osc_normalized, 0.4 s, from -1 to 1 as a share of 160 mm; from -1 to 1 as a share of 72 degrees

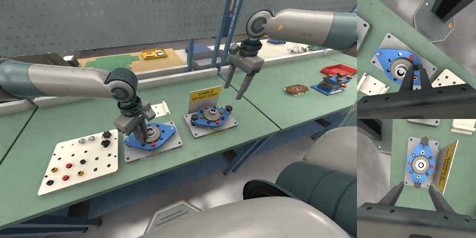R 500 -430 194, 0 0 -100, 100 0 0, 84. L 441 23 94, 0 0 -100, -71 71 1, 17. Base. Camera 130 -27 528, 63 -22 -74, -33 -95 0

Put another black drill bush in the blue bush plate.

[-0.001, -0.002, 0.000, 0.000, 0.000, 0.000, -0.32, 0.038, -0.342, -0.107, 0.000, 0.000, 0.000, 1.00, 0.000, 0.000, 0.000]
